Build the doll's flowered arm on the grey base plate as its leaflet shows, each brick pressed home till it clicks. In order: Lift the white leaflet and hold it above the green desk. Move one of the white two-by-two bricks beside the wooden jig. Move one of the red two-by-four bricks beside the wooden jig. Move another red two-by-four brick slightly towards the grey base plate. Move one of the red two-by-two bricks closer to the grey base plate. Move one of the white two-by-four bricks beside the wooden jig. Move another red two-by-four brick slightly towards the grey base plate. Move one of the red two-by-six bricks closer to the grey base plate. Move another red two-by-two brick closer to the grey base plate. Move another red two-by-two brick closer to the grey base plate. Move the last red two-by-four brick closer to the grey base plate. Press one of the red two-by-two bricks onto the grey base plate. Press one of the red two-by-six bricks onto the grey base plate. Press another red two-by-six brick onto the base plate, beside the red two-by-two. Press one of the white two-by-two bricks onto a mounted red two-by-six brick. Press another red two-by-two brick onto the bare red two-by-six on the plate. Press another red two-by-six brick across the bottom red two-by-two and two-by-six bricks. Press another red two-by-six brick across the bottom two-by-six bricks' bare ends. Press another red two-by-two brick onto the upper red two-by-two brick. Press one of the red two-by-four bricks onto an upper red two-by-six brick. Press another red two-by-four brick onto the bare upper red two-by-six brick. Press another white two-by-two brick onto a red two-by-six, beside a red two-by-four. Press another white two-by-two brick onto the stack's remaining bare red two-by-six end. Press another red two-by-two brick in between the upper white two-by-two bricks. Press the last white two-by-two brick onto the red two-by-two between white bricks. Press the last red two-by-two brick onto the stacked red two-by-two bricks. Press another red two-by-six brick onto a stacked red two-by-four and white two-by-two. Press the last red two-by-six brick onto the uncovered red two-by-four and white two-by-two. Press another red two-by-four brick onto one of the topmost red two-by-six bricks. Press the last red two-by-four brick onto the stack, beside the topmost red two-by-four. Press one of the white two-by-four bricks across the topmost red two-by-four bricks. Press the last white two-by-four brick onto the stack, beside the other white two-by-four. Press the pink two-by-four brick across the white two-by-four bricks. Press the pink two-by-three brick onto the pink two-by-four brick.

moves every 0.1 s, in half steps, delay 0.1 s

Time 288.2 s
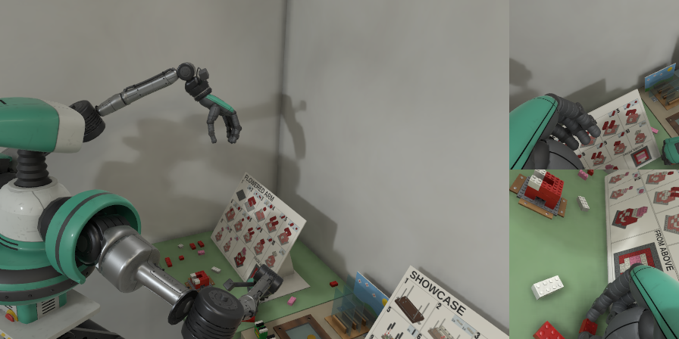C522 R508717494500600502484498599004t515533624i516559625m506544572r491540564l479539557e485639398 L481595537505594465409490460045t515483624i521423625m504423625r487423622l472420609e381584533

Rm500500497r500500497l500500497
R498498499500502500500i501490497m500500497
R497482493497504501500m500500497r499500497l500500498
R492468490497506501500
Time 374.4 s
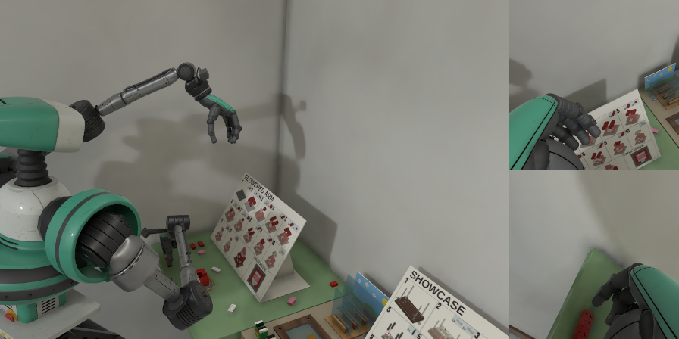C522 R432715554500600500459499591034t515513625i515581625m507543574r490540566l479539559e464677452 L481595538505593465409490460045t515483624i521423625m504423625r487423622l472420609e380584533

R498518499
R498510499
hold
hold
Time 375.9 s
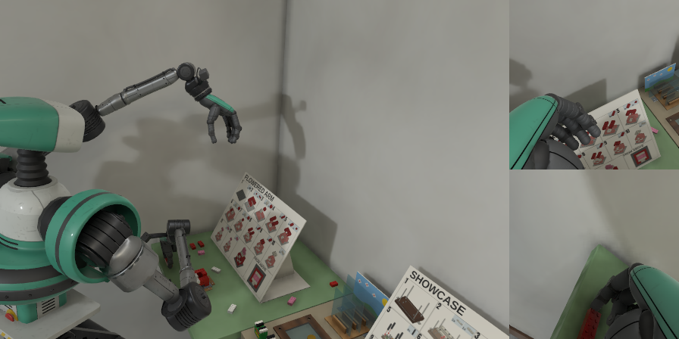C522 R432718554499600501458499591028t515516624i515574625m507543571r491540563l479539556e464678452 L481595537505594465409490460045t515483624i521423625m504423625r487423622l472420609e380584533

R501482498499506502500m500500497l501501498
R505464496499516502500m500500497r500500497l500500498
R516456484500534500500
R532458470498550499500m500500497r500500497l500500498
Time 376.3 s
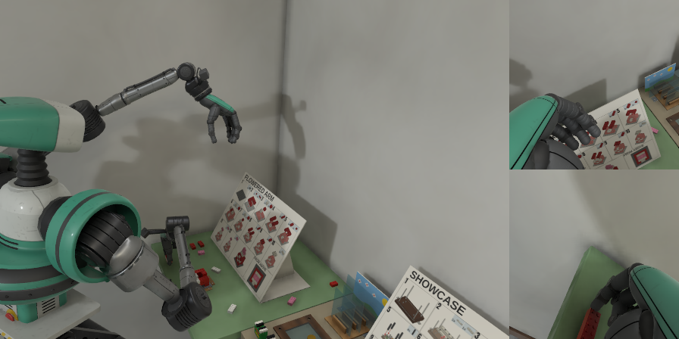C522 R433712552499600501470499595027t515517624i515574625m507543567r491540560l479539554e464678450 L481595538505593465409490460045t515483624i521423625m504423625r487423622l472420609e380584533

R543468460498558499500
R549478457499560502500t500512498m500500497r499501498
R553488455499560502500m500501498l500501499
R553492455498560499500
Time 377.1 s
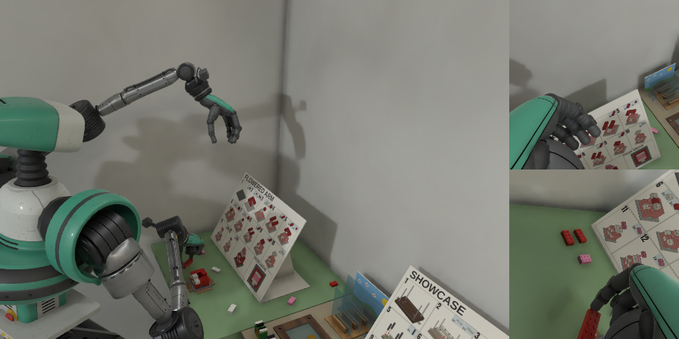C522 R454705534499600501553499585028t515517624i515574625m507545563r490542556l478541551e460682433 L481595537505593465409490460045t515483624i521423625m504423625r487423622l472420609e380584533

R551496454498560499500e488508488
R548500454496558500500e488506493
R541506464496550500500e486508496
R528512477498538499500
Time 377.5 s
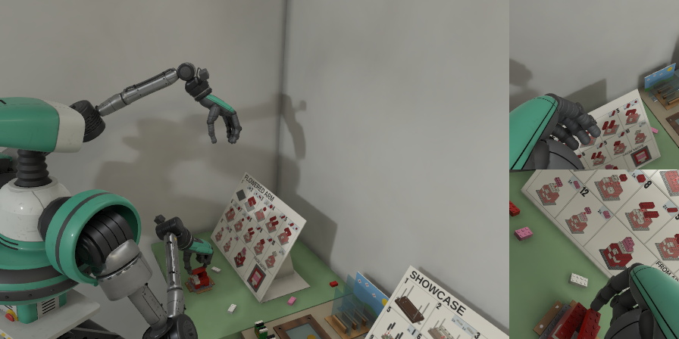C522 R464704525500600501583500556028t515517624i515574625m507545563r490542556l478541551e457684430 L481594537505594465409490460045t515483624i521423625m504423625r487423622l472420609e380584533

R514512488498520499500
hold
R500500500498502499500
hold
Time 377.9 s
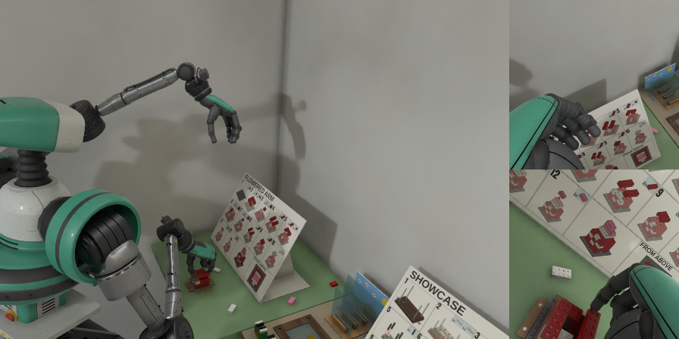C522 R466706523500600500588500548028t515517624i515574625m507545563r490542556l478541551e456685430 L481595537505593465409490460045t515483624i521423625m504423625r487423622l472420609e380584533

hold
R497504498500498500500
R495508497500496500500
R496512500
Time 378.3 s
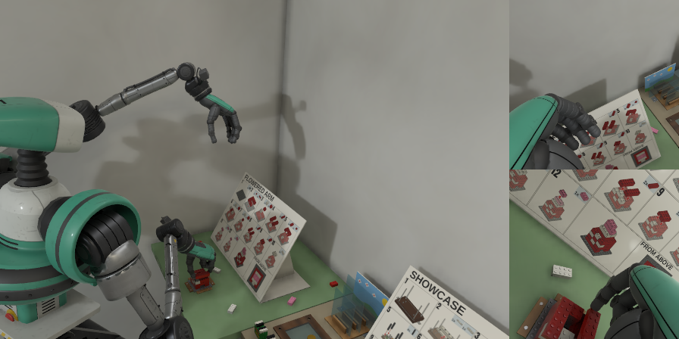C522 R465707523500600500587500549028t515517624i515574625m507545563r490542556l478541551e456685430 L481595537505593465409490460045t515483624i521423625m504423625r487423622l472420609e380584533

R497512501
R496510502
R497508505
R498506503
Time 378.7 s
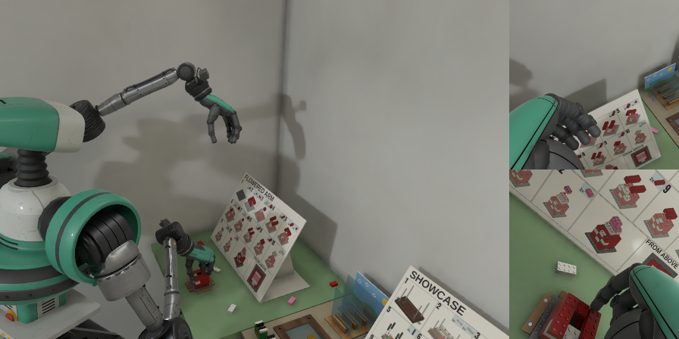C522 R465709523501600500587499550028t515516624i515574625m507545563r490542556l478541551e455685430 L481595537505594465409490460045t515483624i521423625m504423625r487423622l472420609e380584533

hold
R502504501
R503504502
R507502504
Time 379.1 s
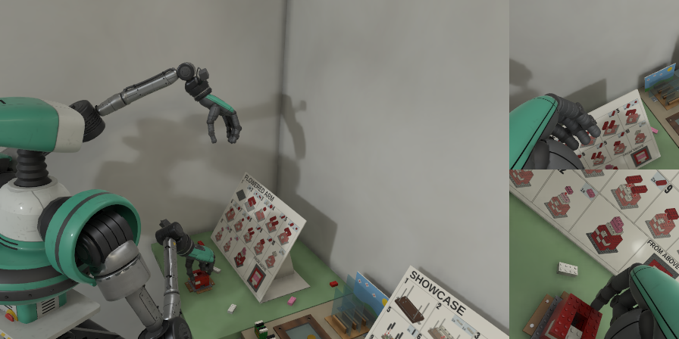C522 R465709524501600500587499550029t515516624i515574625m507545563r490542556l478541551e455685430 L481594537505594465409490460045t515483624i521423625m504423625r487423622l472420609e380584533

R507502504
hold
hold
R500502500t502510499i501493499
R495502497t500503500i500498500
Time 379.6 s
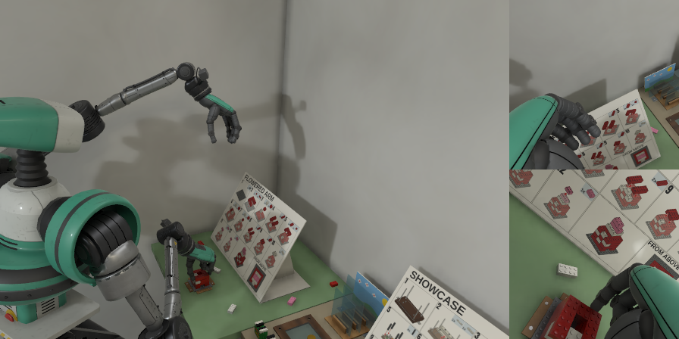C522 R465709524500600500587500550029t515515624i515573625m507545563r490542556l478541551e455685430 L481594537505594465409490460045t515483624i521423625m504423625r487423622l472420609e380584533

R495500497t500499500i500501500
Rt500498500i500501500
R499496497t500498500i500501500
R501490498t500497500i500501500
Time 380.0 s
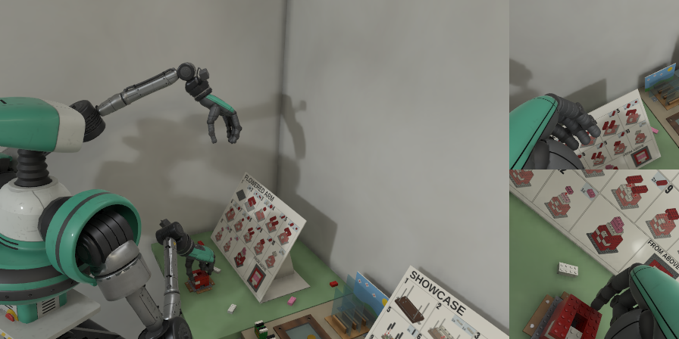C522 R465709524500600500587500550032t515513624i515575625m507545563r490542556l478541551e455685430 L481595538505593465409490460045t515483624i521423625m504423625r487423622l472420609e380584533

R500480500t500495500i500506500m500499502r500499501l500499501
R503472502t500498500i500507500m500499505r500497503l501498503
R519470507503500495500m500500506r500499506l501498505
R537476513505500491500m500500506r500499505
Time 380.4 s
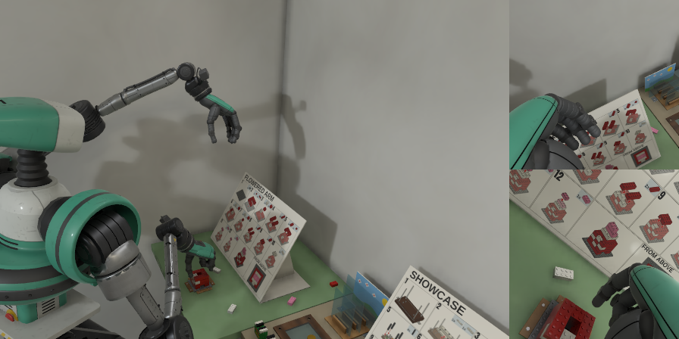C522 R465705524501600500587499550038t514510624i515581625m507544566r490540558l479540553e456685431 L481595537505594465409490460045t515483624i521423625m504423625r487423622l472420609e380584533

R537484513505500491500m500500506
R525490508504500493500m500499505r500500502l500500502
R512494503503500495500r500500502
R504498500r500500502l500500502
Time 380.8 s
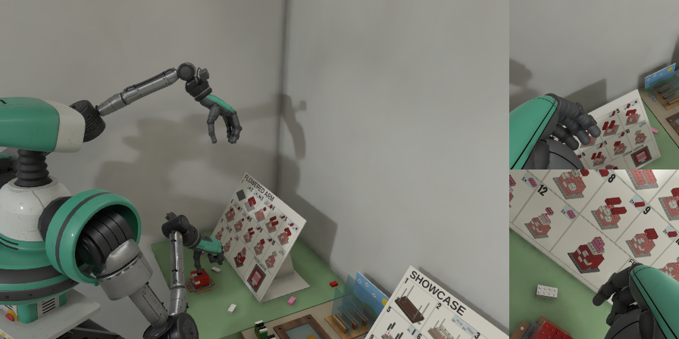C522 R472702526506600504587493550038t515510624i515582625m507544573r490540563l479539557e458683432 L481595537505594465409490460045t515483624i521423625m504423625r487423622l472420609e380584533

Rr500500502l500500502
Rr500500502
R498502499
R493512496
R488524493
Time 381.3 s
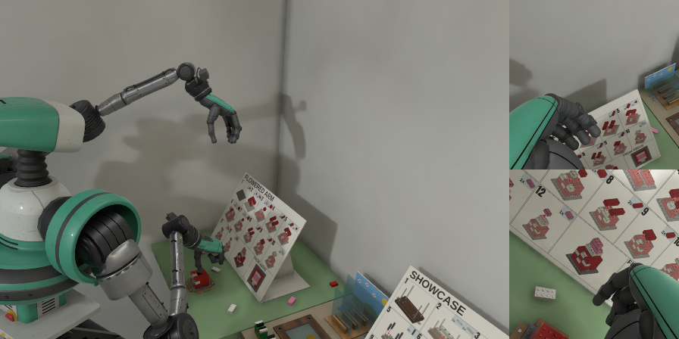C522 R472702526507600504587492550038t515510624i515582625m507543574r490540566l478539559e458683431 L481595537505593465409490460045t515483624i521423625m504423625r487423622l472420609e380584533

R490528494
R498526496e502498485
R503526499
R504534498500500500500t501501501
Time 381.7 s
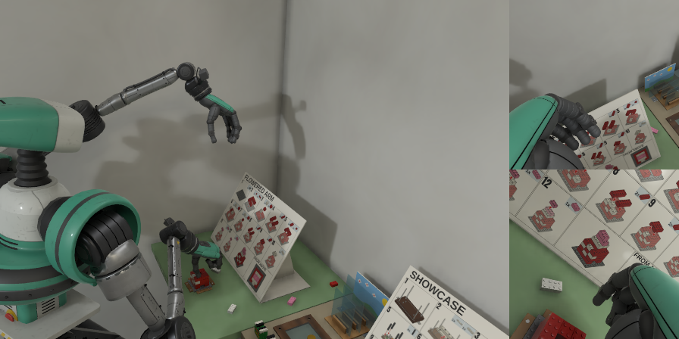C522 R471706525507600505586492550038t514510624i515582625m507543574r490540566l478539559e458683429 L481594537505594465409490460045t515483624i521423625m504423625r487423622l472420609e380584533

R504534498t502502501
R504530498
R501512498
R501492503
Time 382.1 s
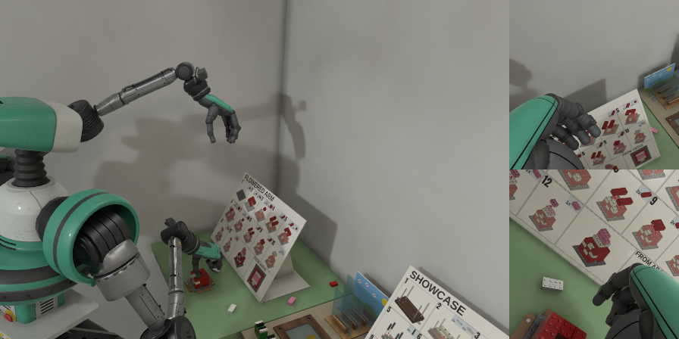C522 R471706525505600504586494550038t515510624i515582625m507543574r490540566l478539559e458683429 L480594537505594465409490460045t515483624i521423625m504423625r487423622l472420609e380584533

R511486516t501501501
R520488528
R519498523t499500500
R513508513
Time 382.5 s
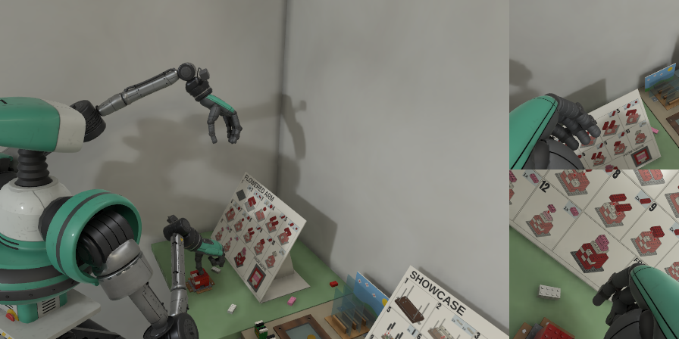C522 R474705529507600504587492550036t516512625i515582625m507543574r490540566l478539559e459683433 L481595537505593465409490460045t515483624i521423625m504423625r487423622l472420609e380584533

R510524503
R505536499
R502536497t500501500
R502530497
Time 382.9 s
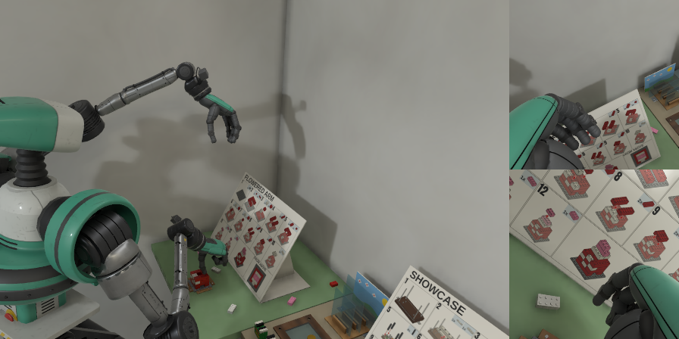C522 R475706530506600505586492550038t515510624i515582625m507543574r490540566l478539559e458683433 L480594537506594465409490460045t515483624i521423625m504423625r487423622l472420609e380584533

R501512498
R499492497
R491486488
R485488479e505496480
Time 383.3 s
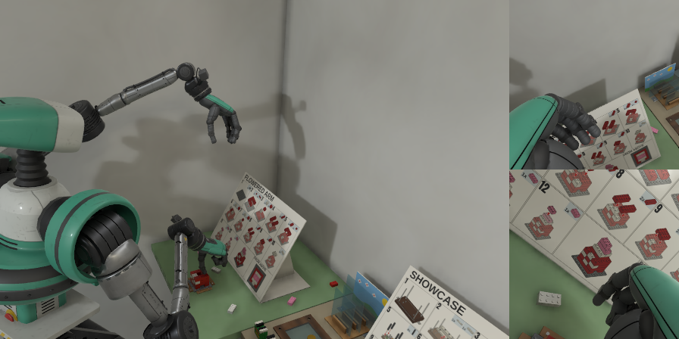C522 R475705530506600504587493550037t515511624i515582625m507543574r490540566l478539559e458684433 L481595538505593465409490460045t515483624i521423625m504423625r487423622l472420609e380584533

R484498481
R490508489
R499524497
R504536500
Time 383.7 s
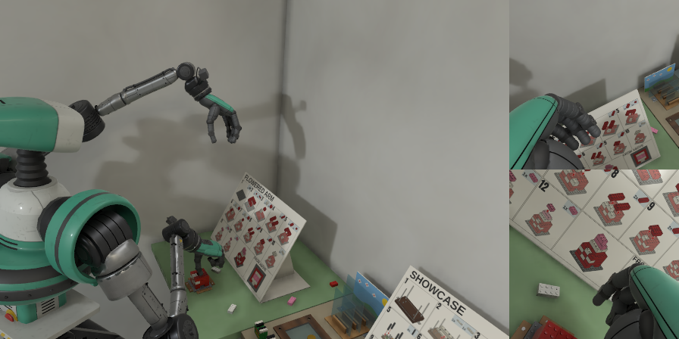C522 R472706526507600505586492550037t515511624i515582625m507543574r490540566l478539559e458683430 L481594537505594465409490460045t515483624i521423625m504423625r487423622l472420609e380584533

R503534499
R499530497
R499512497t501502501
R500490500t502502501
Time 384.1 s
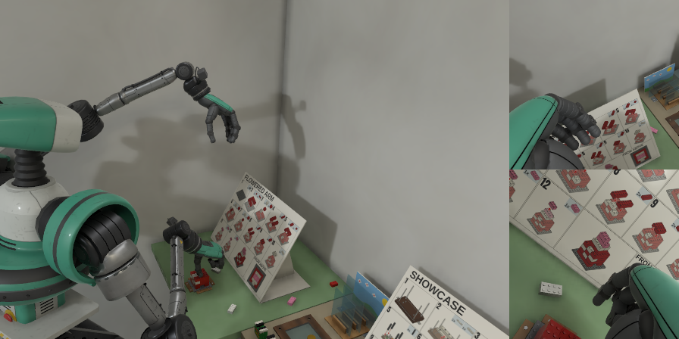C522 R472706526505600504587493550037t514511624i515582625m507543574r490540566l478539559e458683430 L480594537505594465409490460045t515483624i521423625m504423625r487423622l472420609e380584533

R500476500
R498468499t501500500
R499480497t500499500
hold
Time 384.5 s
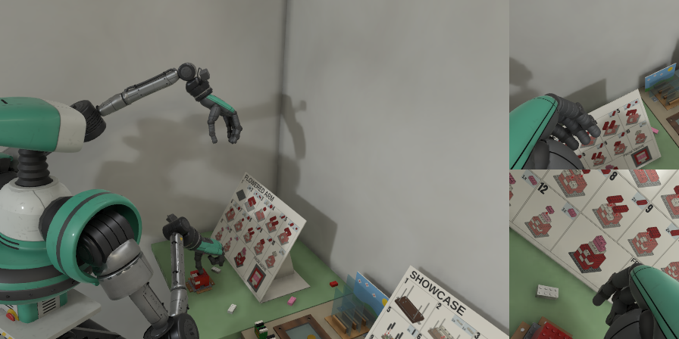C522 R472702526507600504587492550036t516512625i515582625m507543574r490540566l478539559e459683431 L481595538505593465409490460045t515483624i521423625m504423625r487423622l472420609e380584533

R500498500
hold
R498498503500498500500t499502500i500497501
R495492516500486500500t499508500i500495501
